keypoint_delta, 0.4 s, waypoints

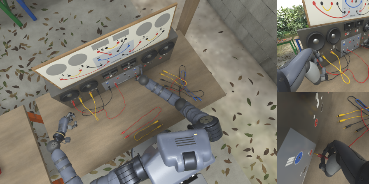R -13 1305 500, -63 76 17, 76 54 36, 0, tips 17 36 105, 19 56 107, 6 45 63, -11 43 56, -22 42 51. L -422 1150 156, 43 81 40, 26 31 -91, 12, tips 17 -28 106, 17 -66 108, 7 -44 74, -10 -40 66, -21 -39 60. Base. Camera 1355, 0 96 29, 100 0 0

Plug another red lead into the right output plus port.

R494499510497498497504503501t504524483i505478483m500499501r500500500l501500501 L500500500499498504502501496t500500500i500500500m500500500r500500500l501500500 B500500500
